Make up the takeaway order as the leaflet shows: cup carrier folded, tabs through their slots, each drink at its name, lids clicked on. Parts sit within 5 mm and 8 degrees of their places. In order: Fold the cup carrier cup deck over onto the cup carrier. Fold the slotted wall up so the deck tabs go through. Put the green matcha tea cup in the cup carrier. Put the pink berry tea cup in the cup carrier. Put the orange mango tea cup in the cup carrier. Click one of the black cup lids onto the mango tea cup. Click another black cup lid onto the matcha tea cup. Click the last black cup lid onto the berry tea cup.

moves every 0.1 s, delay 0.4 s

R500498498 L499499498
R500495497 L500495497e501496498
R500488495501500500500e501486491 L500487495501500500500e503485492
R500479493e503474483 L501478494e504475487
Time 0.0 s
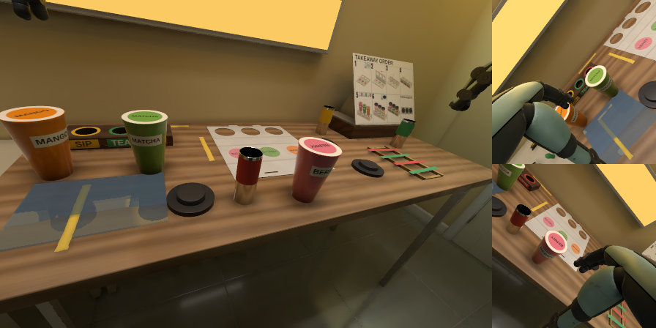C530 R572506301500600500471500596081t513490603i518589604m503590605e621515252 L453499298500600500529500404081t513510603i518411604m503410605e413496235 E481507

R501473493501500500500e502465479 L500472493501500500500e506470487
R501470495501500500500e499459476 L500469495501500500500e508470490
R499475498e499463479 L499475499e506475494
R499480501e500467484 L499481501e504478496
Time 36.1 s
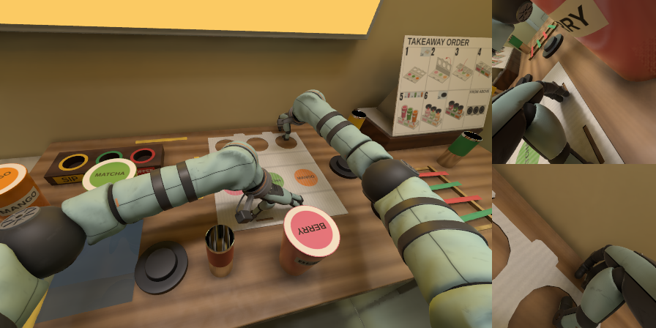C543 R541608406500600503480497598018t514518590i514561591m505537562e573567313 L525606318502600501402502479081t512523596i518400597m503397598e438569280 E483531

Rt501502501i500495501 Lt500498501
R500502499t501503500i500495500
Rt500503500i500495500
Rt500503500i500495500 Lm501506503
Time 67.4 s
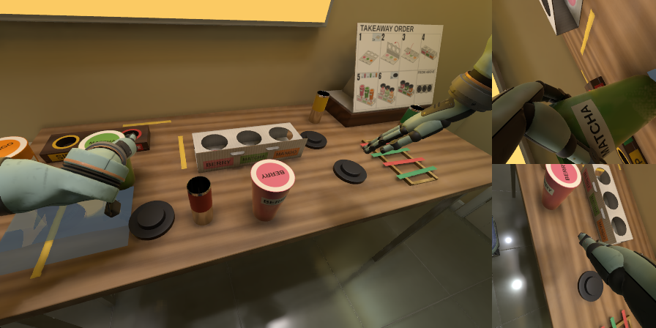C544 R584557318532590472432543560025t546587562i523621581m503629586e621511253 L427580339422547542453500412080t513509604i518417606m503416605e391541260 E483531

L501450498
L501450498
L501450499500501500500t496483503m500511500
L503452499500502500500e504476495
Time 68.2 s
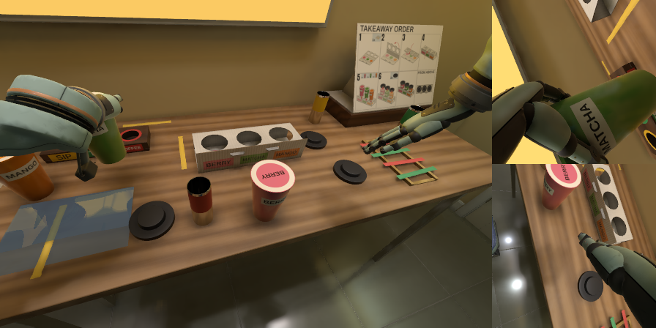C544 R584558318532590472432543560025t546587562i523621581m503629586e621511253 L428554339422547542452500412079t515507604i518416606m504416606e391527256 E483531

L549496510500512500500
L548497510501513500500
L548498509501513500500e524502518
L547498509501513500500e525503517
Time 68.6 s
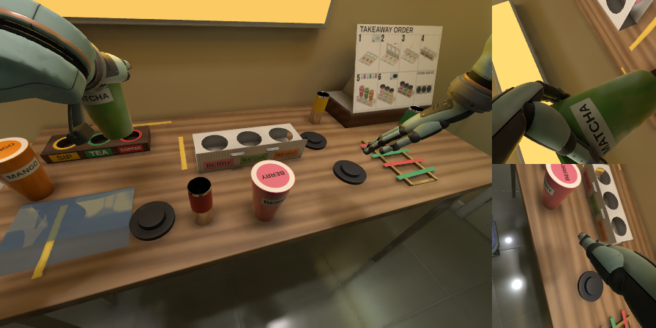C543 R583558318532590472432543560025t546587562i523621581m503629586e621511253 L438540342427547550444500417080t514509604i518416606m504415606e397520258 E483531

L548498509501514500500t496482503e525504516
L548497509501514499500
L548497510500514499500
L548497510500514500500
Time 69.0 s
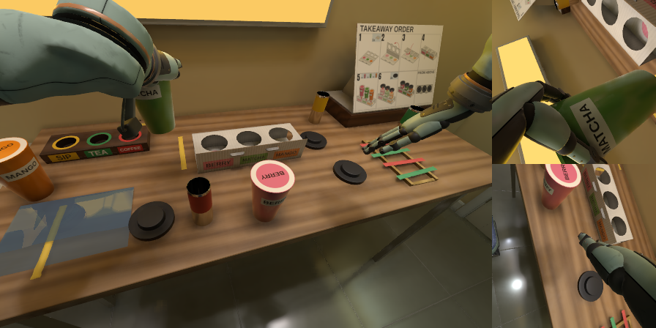C544 R583558318532590472432543560025t546587562i523621581m503629586e621511253 L460539347437547562430500429080t514509604i518416606m504415606e407520266 E483531

L547498510501513500500
L547498510501513500500
L546499510501512500500
L542502512501511499500
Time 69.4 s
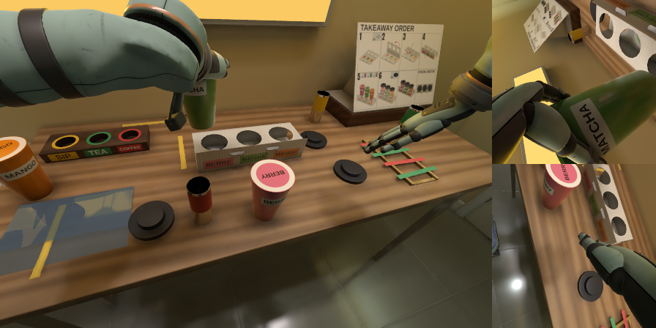C544 R583557317532590472432543560025t546587562i523621581m503629586e621511253 L482539352451547573417500445079t513507604i518416606m504416606e419521273 E483531

L529510516501510499500
L514519520501508500500
L502525521e512518505
L495526520e509517504
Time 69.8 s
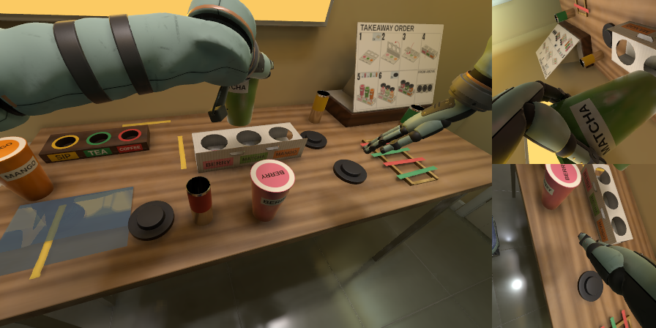C544 R583557317532590472432543560025t546587562i523621581m503629586e621511253 L503539358465547581408499461079t513507604i518416606m504416606e433524278 E483531

L492526520
L492524518
L494514510
Lt498484503i499513502
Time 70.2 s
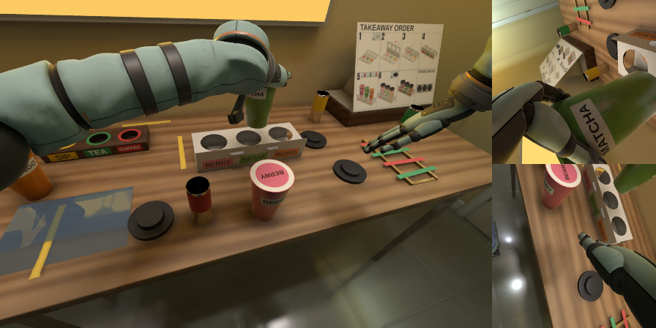C544 R583557317532590472432543560025t546587562i523621581m503629586e620511253 L512547367474547585404500471079t513507604i518416606m504416606e441530281 E483531

hold
hold
hold
hold
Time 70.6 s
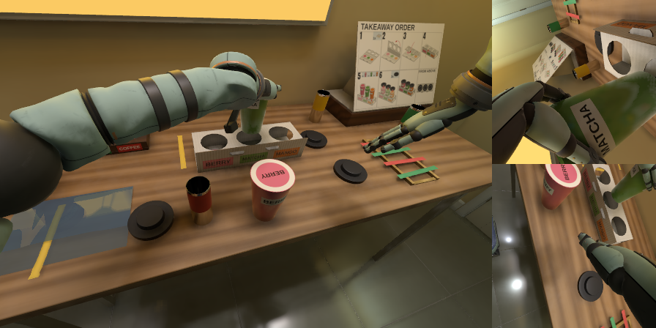C544 R583557317532590472432543560025t546587562i523621581m503629586e621511252 L510557375475547585404500471079t513507604i518416606m504416606e444536282 E483531

hold
hold
L498497497
hold
L499497497
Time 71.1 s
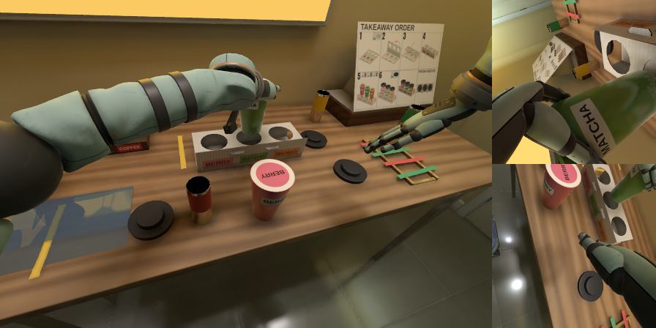C544 R583557317532590472432543560025t546587562i523621581m503629586e621511252 L509557375475547585404500471080t513509604i518416606m504416606e444537282 E483531

hold
L499502496501500500500
L498511495503500501500
L498519495504500501500
L498524496503500501500
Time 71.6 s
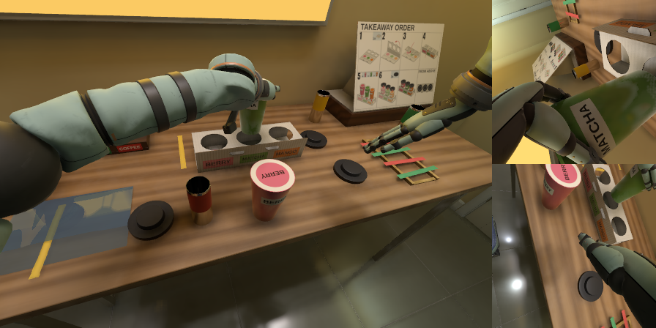C544 R583557317532590472432543560025t546587562i523621581m503629586e621511252 L509557375475547585404500471080t513509604i518416606m504416606e444537282 E483531

L499526497
L500527497
L500523497
L499516497
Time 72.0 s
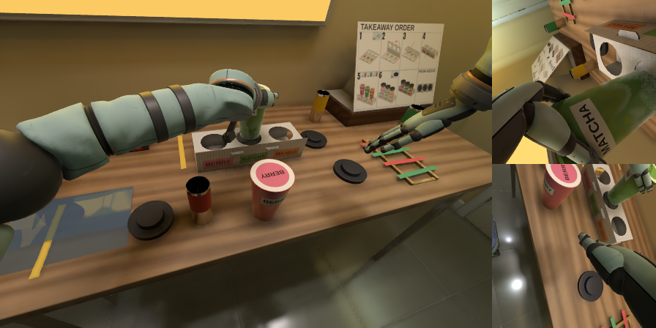C544 R583557317532590472432543560025t546587562i523621581m503629586e620511252 L509563374474543586404500471080t513509604i518416606m504416606e442541282 E483531

L499510498t499483503
L499506498
L499504497
hold
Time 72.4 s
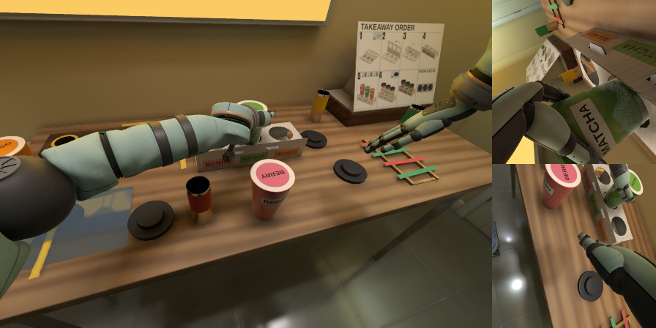C544 R583557317532590472432543560025t546587562i523621581m503629586e621511252 L509575374474543587404500471080t513509604i518416606m504416606e442549282 E483531

hold
hold
hold
hold
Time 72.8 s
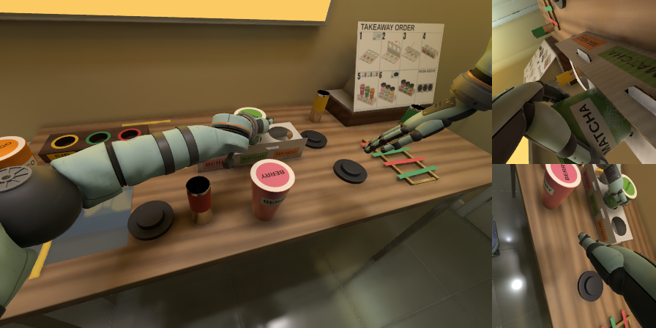C544 R583557317532590472432543560025t546587562i523621581m503629586e621511252 L509579374474542587404500471078t514507604i518417606m504416606e442552282 E483531

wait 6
L499499499501501499500t499493502i500507501m500506500
Lt499500500i500501500m500501500
Lt501500500i500499500m500499500
L499499499t501499500i500498500m500498500
Lt501500500i500498500m500498500
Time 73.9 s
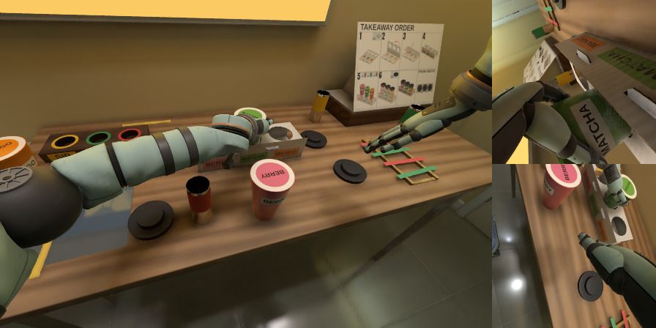C544 R583557317532590472432543560025t546587562i523621581m503629586e620511253 L509579374474542587404500471078t513507604i518417606m504416606e442552283 E483531

Lt500502500i500499500m500497500
L499499498t500506497i499495497m500493498
Lt500505497i499494497m500494498
Lt500504497i499494496
Li500494496
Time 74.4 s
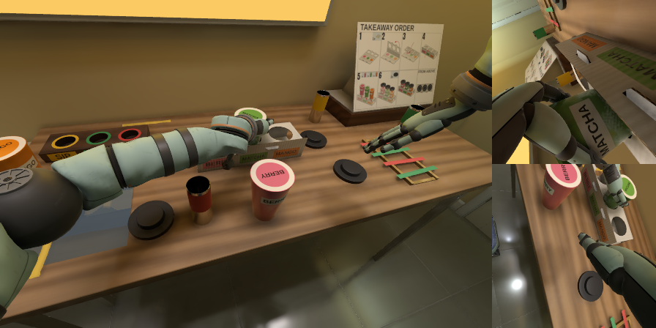C544 R583557317532590472432543560025t546587562i523621581m503629586e621511253 L509580374475542587404501472081t513510603i518413605m504414606e442553283 E483531

Li500495496
Lt499501499i501498498
Lt500500499i500501500
Lt500498501i500501501
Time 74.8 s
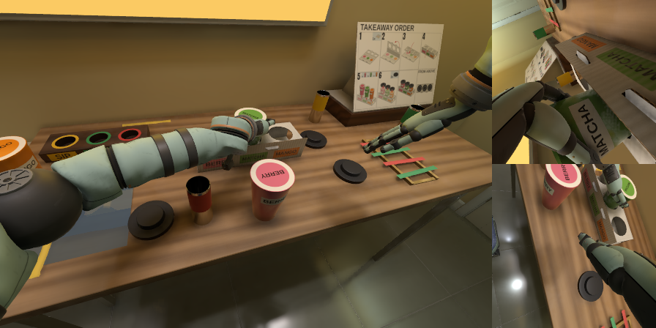C544 R583557317532590472432543560025t546587562i523621581m503629586e621511253 L509580374475542587404501472081t513516600i517409604m504407604e442553283 E483531

Rt508496501i499499501m501499500
Rt524474512i498496504m500498501
Rt522445526i496492506m500490504
Rt497420533i496491507m500485505
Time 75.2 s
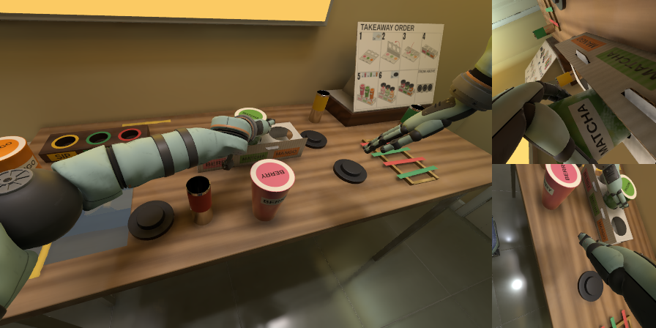C544 R583557317532590472432543560025t546587562i523621581m503629586e621511253 L509580374475542587404501472081t513517599i518406601m504407604e442553282 E483531

Rt457412521m500486503
Rt447432504
Rt459460492
Rt480482490
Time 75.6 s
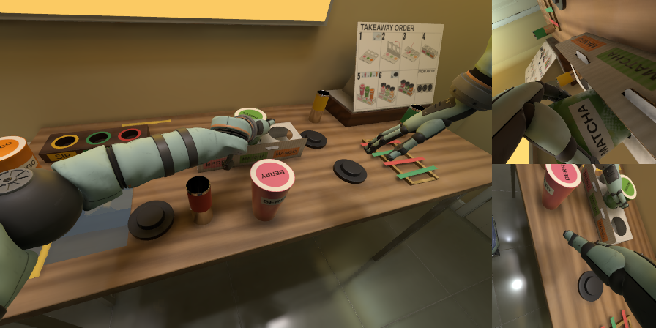C544 R583557317532590472432543560043t567565574i521616585m503625588e621511253 L509580374475542587404501472081t513515601i518407602m504407604e442553283 E483531

Rt492492494
Rt498497496
Rt498500500i500497502m500497502 L499498498
R495498496503495502500t499507505i500492506m500492506 L502493488
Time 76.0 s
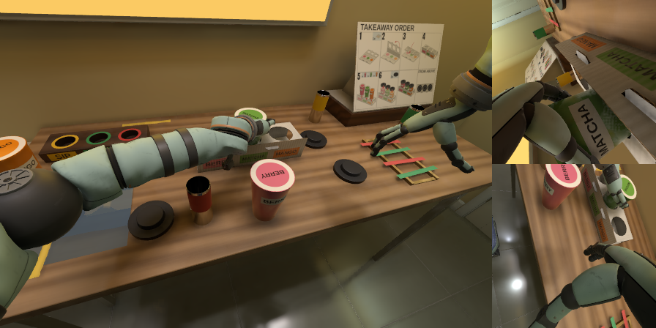C544 R583557317532590472432543560081t521476595i518610590m504611591e621511253 L509580374475542587404501472081t513515601i518407602m504407604e442553283 E483531

R489498493507489503500t499510508i500489508m500494504 L506487476
R486497491509486504500i500495504m500495504 L507481470
R486497491509486505500i500496504m500495504 L507476469
R486498492508486505500t500498499i500498502 L505466473
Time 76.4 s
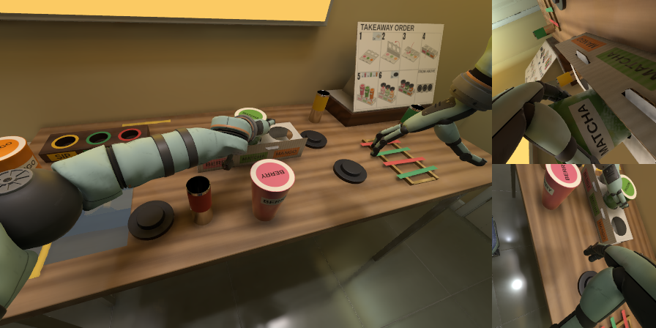C544 R583557317532590472432543560081t514469589i518610590m504610592e621511253 L509580374475542587404501472081t513515601i518407602m504407604e441553283 E483531

R486499493508486505500t500499499 L501456478
R486499493508486505500t500501500 L487460478e481474496
R486498492508486504500t500500499i500498500m500498500 L470471476
R486497491509486504500t500499500i500499500m500499500 L457483476
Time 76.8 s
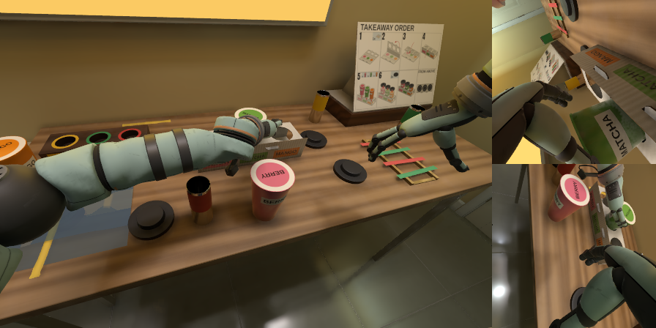C544 R578557315530595488419532550081t513478597i518602597m504603597e621511247 L512573363475542587404501472081t513515601i518407602m504407604e437551282 E483531

R486498492509485505500t500501501 L450493477
R486498492508485505500i500501500m500501500 L449497478
R487499493508486504500 L450498479
R488499493508486504500 L450499479
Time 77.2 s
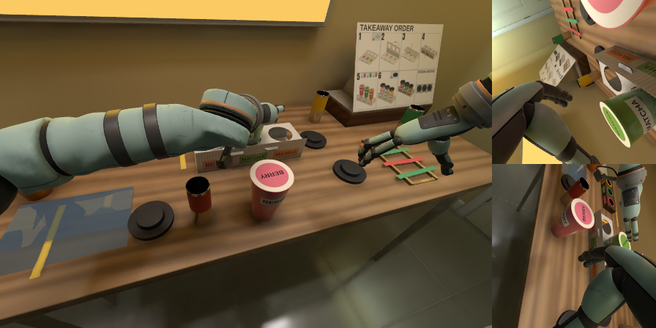C544 R572558313524597506408521534081t513479597i518599599m504600599e622512243 L506558353475542587404501472081t513515601i518407602m504407604e427542281 E483531

R487498492508486505500 L449499478e455496467
R486498492509486505500 L448498478
R487499492509486504500 L449498478
R487499493508486504500e506514504 L449499479
